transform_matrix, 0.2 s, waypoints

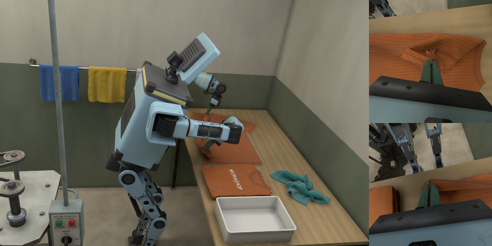R 335 44 876, -62 -1 -78, -2 100 0, 4. L 434 456 906, -34 -1 -94, 30 95 -12, 4. Base. Camera -177 -1659 1981, 18 86 -47, 98 -15 11
right matrix: -0.783 -0.016 -0.622 0.335 -0.015 1.000 -0.007 0.044 0.622 0.004 -0.783 0.876; gripper: 0.004
left matrix: -0.891 0.298 -0.344 0.434 0.320 0.947 -0.008 0.456 0.323 -0.117 -0.939 0.906; gripper: 0.004
base: 0.000 0.000 0.000

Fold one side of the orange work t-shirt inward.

right matrix: -0.768 -0.016 -0.640 0.342 -0.018 1.000 -0.004 0.044 0.640 0.008 -0.768 0.869; gripper: 0.002
left matrix: -0.880 0.322 -0.350 0.450 0.345 0.939 -0.004 0.455 0.328 -0.124 -0.937 0.885; gripper: 0.003
